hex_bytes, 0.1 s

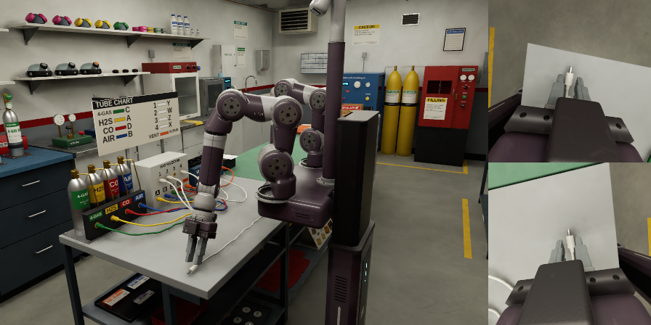R 184 586 1559, 22 90 37, 87 0 -50, 23. L -167 586 954, -21 91 -37, -87 1 50, 23. Base. Camera 623, -1 28 96, 100 2 0

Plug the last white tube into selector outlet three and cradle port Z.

7E27FC83E800800800C017E77FE838800800800C02800800800
